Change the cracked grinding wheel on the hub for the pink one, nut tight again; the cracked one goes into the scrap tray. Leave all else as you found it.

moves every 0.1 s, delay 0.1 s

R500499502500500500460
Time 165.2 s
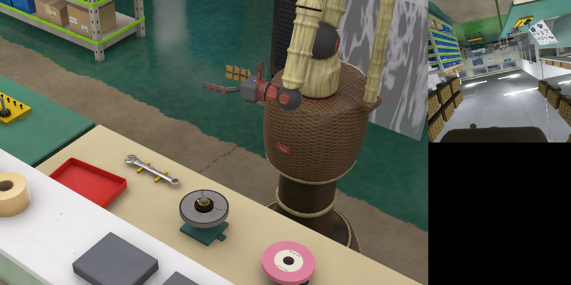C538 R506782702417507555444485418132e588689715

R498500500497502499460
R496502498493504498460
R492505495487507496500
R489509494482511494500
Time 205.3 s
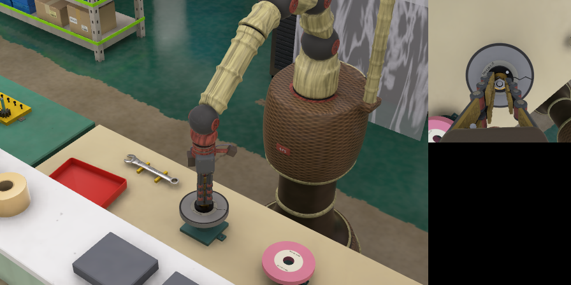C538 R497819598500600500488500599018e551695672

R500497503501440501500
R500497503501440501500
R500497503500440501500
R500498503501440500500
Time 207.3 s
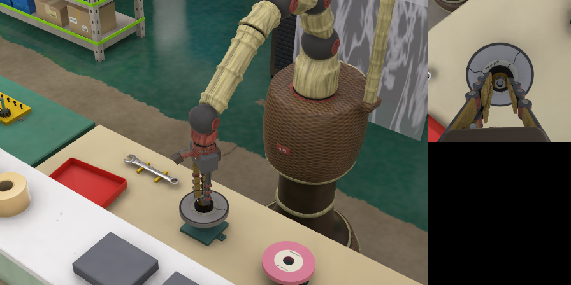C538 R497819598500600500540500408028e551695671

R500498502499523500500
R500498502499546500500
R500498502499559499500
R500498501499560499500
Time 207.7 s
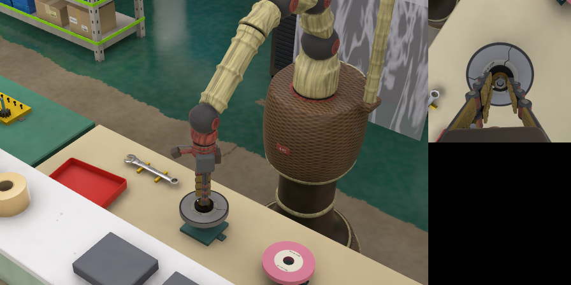C538 R497819598500600500501500400028e551695672

R500499501500560499500
R500499501500560500500
R500499501500560500500
R500498502499560500500
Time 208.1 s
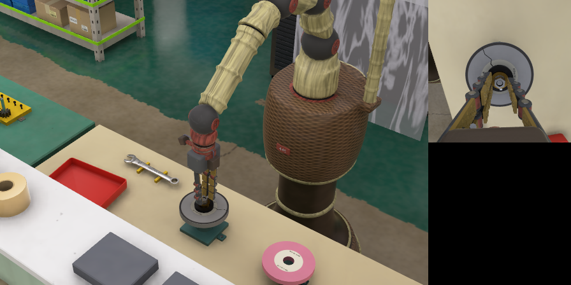C538 R497819598500600500426500433028e551695671

R500498502499560499500
R500497502499560499500
R500498501499560499500
R500498501500560500500
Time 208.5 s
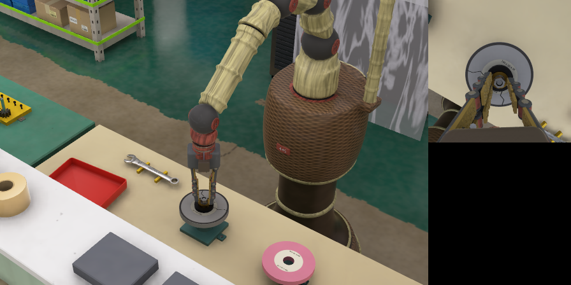C538 R497819598500600500400500510028e551695671

R500498501500560500500
R500498501499560500500
R500498502499560499500
R500498502499560499500
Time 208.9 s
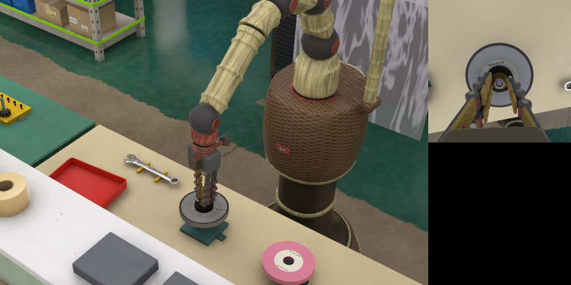C538 R497819598500600500441500581028e551695671

R499498502499560499500
R500498501499560500500
R500498501500560500500
R501498501500560499500
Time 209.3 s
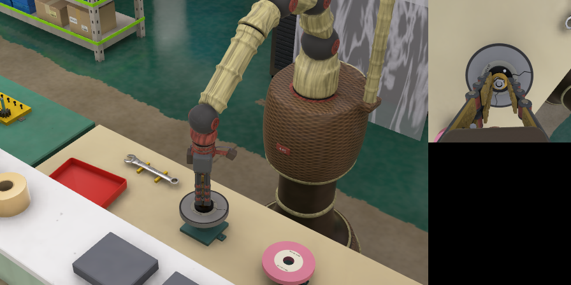C538 R497819598500600500520500598028e551695671

R500499502499560499500
R500498502499560500500
R500498502499559500500
R500498501499559500500
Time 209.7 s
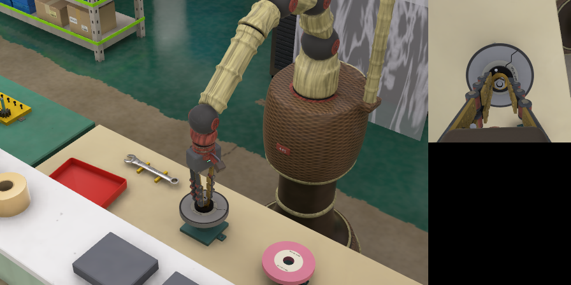C538 R497819598500600500586500550028e551694671

R500498502499560499500
R500498502500557499485
R500498502500539500500
R500499501500519500500
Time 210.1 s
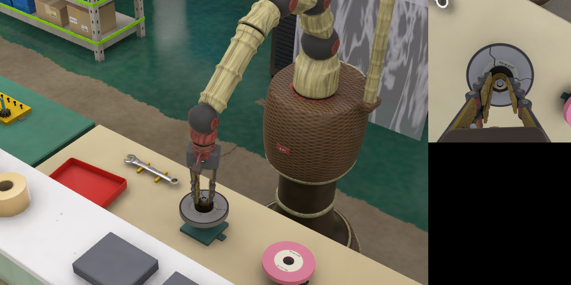C538 R497819598500600500596500474028e551694671

R501498501499506500500
Re498510498
R499498502500500500500
hold
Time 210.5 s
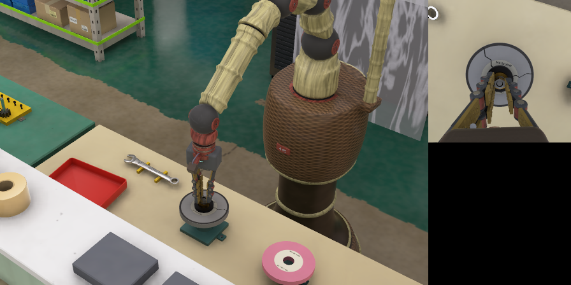C538 R497819598500600500593500465018e551695671

hold
hold
hold
R500498502500477500500
R500498502500454501500
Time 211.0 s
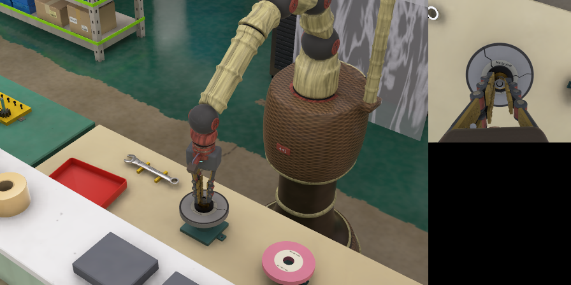C538 R497819598500600500594500466018e551695671

R500498502500441501500
R500498502500440501500
R500498502501440501500
R500498502501440501500
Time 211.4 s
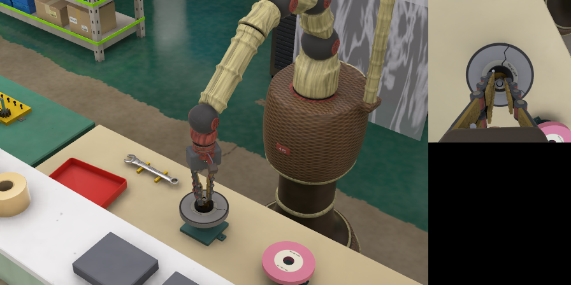C538 R497819598500600500594500535018e551695672

R500498502501440501500
R500498502500440500500
R500498502501440500500
R500498502501440500500
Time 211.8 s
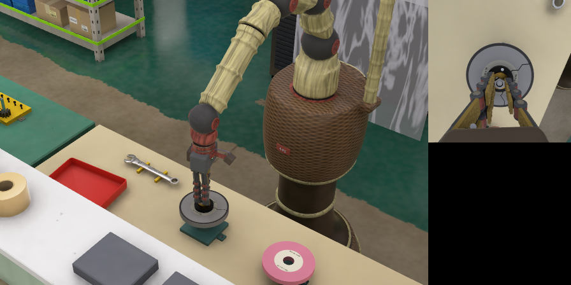C538 R497819598500600500537500593018e551694671

R500498502501440501500
R500498502500440501500
R500498502501440501500
R500498503501440500500
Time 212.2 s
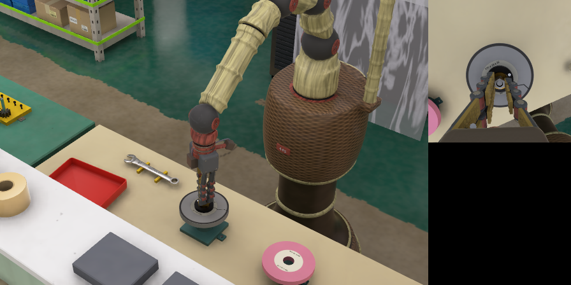C538 R497819598500600499456500590018e551694671

R500498503501440500500
R500498503501440501500
R500498503501440501500
R500498503501440501500
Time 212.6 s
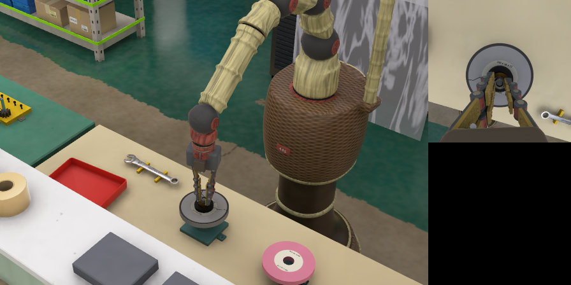C538 R497818598500600499401500517018e551694671

R500498503501440501500
R500498503501440501500
R500498503501440501500
R499498503501440501500
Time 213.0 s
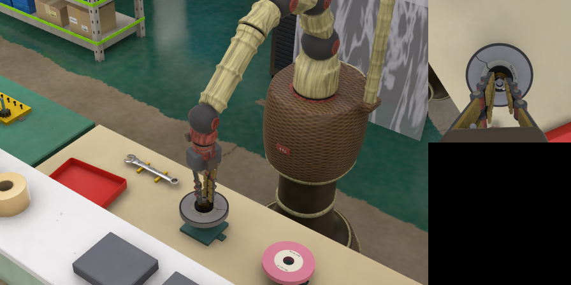C538 R497818598500600500421500438018e551694671

R499498503501440501500
R499498503501440501500
R499498502500440501500
R499498502500443501510
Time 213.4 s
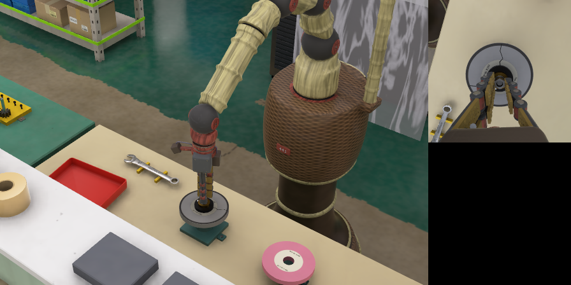C538 R497818598500600500483500401018e551694671

R499498502500461501500
R499498502500481501500
R499498502500494501500
hold
